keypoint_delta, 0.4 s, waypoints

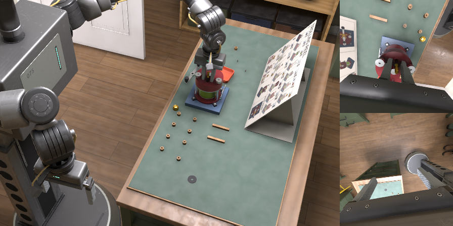R -232 960 570, 0 100 0, -96 0 27, 110. L 170 1253 1271, 0 100 0, -94 0 34, 23. Base. Camera 1418, 1 76 65, 100 -2 0

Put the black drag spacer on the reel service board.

R500500500500500501499500499 L499504499500499502501499502 B500500500
